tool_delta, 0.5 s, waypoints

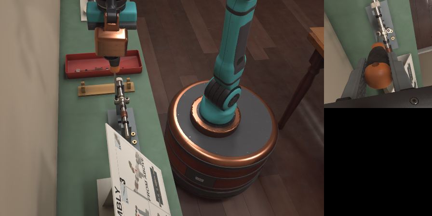R -84 506 631, 0 100 0, 99 0 12, 31. Camera 1684, 6 75 66, 100 -8 0

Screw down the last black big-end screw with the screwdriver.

R498503501500500640469
